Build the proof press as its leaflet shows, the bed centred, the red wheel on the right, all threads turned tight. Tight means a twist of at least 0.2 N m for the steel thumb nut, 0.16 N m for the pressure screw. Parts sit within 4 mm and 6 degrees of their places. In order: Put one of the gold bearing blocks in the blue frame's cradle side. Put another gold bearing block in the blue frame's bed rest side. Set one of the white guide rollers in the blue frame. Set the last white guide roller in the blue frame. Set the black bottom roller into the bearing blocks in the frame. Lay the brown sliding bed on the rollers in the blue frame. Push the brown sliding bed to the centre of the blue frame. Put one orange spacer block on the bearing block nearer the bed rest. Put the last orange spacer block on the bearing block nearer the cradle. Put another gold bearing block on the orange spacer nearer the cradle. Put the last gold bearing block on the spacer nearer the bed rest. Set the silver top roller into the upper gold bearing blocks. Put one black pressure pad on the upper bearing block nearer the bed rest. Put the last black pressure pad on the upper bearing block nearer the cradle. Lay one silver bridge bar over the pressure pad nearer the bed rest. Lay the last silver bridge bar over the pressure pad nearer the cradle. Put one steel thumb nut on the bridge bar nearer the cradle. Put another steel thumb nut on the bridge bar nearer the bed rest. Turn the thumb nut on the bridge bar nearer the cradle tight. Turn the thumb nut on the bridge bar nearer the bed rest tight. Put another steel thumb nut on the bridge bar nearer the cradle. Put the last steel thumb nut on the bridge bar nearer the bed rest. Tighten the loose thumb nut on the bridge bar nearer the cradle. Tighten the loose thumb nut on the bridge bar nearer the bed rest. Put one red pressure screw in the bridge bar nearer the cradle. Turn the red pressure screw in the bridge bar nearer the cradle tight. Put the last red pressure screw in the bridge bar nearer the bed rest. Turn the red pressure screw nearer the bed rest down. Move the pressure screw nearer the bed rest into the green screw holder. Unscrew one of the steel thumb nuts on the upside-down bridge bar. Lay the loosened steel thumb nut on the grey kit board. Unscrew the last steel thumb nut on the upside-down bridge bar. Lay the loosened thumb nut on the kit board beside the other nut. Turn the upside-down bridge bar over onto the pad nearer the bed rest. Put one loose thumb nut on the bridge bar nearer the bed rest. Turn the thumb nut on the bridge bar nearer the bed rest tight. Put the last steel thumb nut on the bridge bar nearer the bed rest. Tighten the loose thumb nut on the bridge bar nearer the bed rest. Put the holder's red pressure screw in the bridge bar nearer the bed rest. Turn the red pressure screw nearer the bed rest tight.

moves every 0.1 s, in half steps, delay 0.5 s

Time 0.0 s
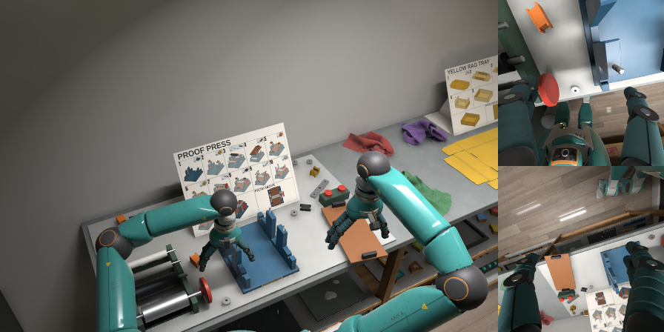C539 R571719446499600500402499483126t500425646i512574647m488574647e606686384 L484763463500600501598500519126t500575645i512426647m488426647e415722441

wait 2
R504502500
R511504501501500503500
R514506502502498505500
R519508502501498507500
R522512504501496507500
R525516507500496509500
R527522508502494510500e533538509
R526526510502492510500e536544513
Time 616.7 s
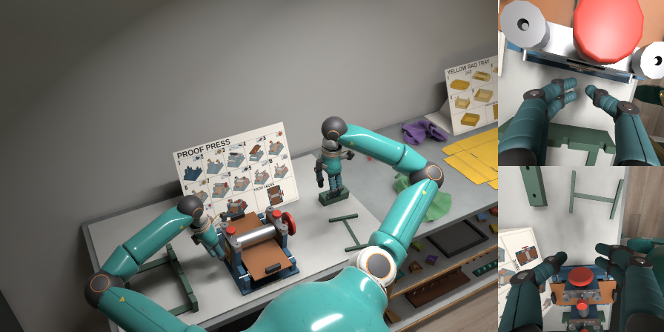C539 R562743518501600500543500410041t500470645i512529646m488529646e628711496 L475771480527596513557495418012t500515646i512486647m488486647e415731415

hold
hold
L501516498
L501530498
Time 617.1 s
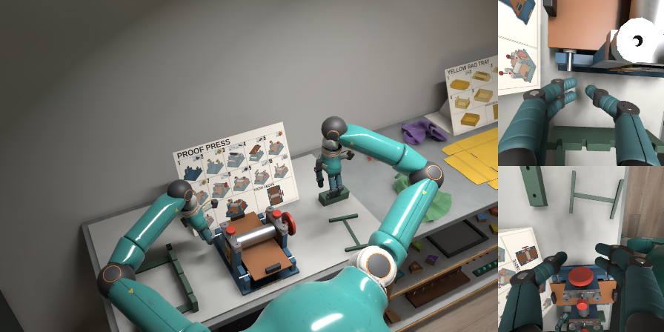C539 R562743518501600500543500410041t500470645i512529646m488529646e628711496 L467773495527596513546499411012t500515646i512486647m488486647e419733422

L502528501
L505520503
L510512502
L510504502
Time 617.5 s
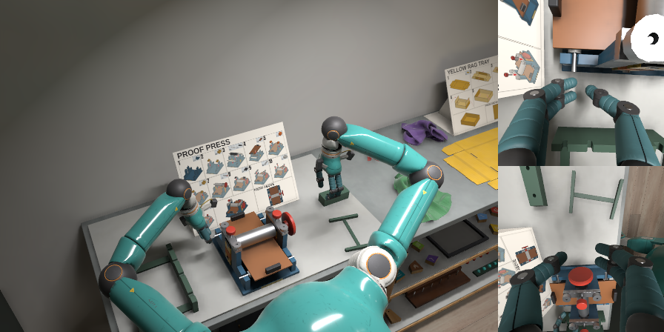C539 R562743518501600500543500410041t500470645i512529646m488529646e628711496 L466773496526595513545500411012t500515646i512486647m488486647e420733423

L509500504
L508500506
L507500503
L502498501
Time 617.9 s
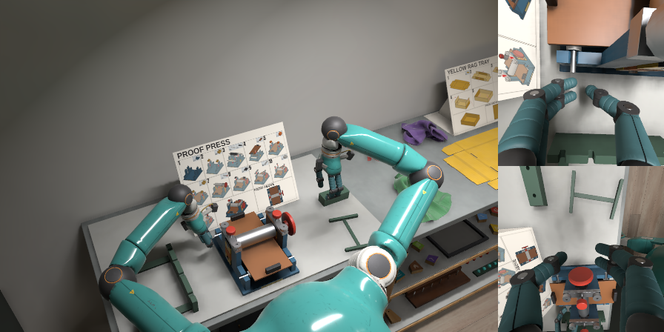C539 R562743518501600500543500410041t500470645i512529646m488529646e628711496 L467778496526595514545500411012t500515646i512486647m488486647e419736423

L491492496
L482482491
L486468493
L495460497
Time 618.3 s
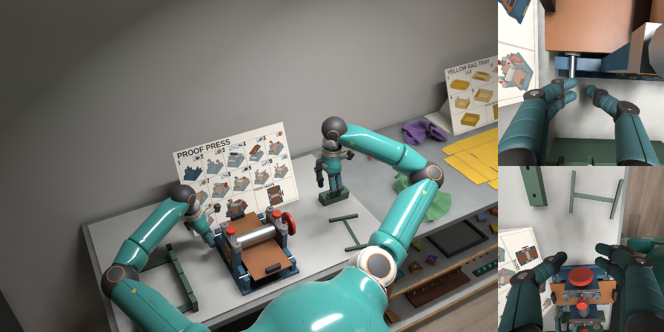C539 R562742518501600500543500410041t500470645i512529646m488529646e628711496 L469779497526595513545500411012t500515646i512486647m488486647e420736424

L498472499
hold
L500500500
hold
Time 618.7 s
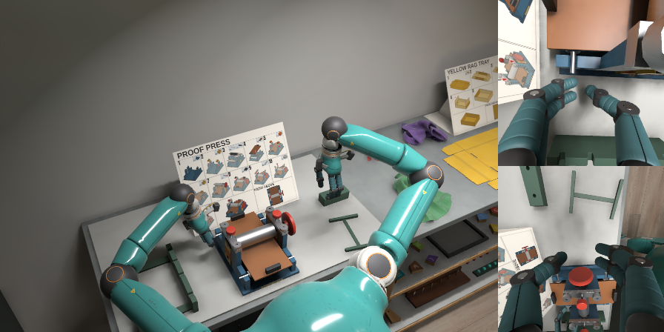C539 R562743518501600500543500410041t500470645i512529646m488529646e628711496 L467777496526596514545500411012t500515646i512486647m488486647e420735423

L496498500499500502500
L470496497495498506500
L442494492491496514500
L417490488489494519500
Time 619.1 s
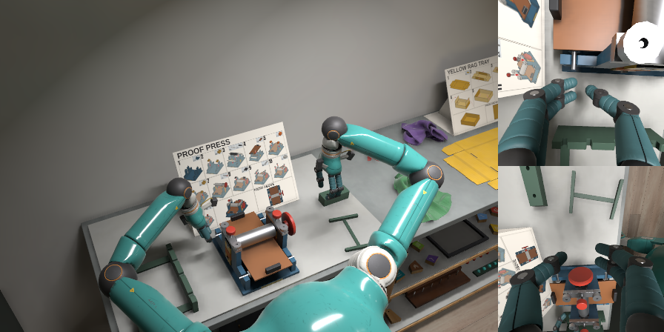C539 R562743518501600500543500410041t500470645i512529646m488529646e628711496 L466772496526595514545500411012t500515646i512486647m488486647e420733423

L401488484487492523500
L399488485487492523500
L407490487490494522500
L430492489492496516500
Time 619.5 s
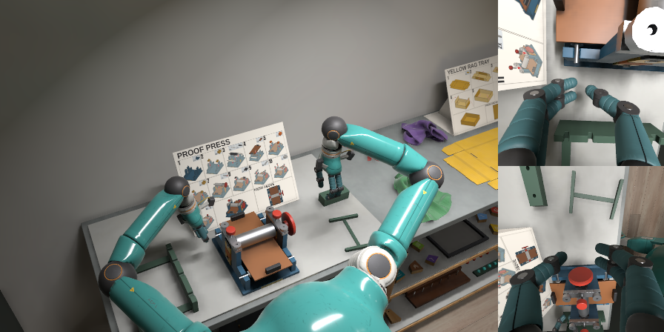C539 R562743518501600500543500410041t500470645i512529646m488529646e628711496 L462771495523597511546499411012t500515646i512486647m488486647e420732422

L454494494494496513500
L478496496
hold
L500500500
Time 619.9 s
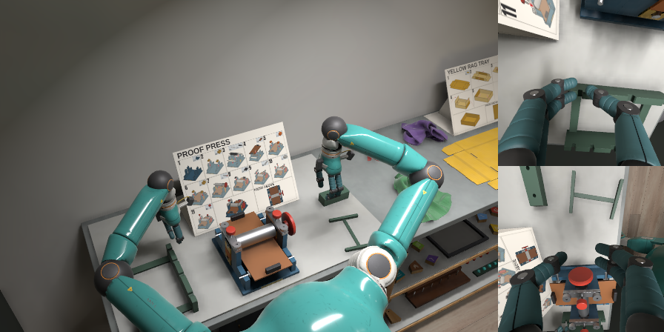C539 R562742518501600500543500410041t500470645i512529646m488529646e628711496 L440768492507600503551499414012t500515646i512486647m488486647e419728420

hold
hold
hold
hold
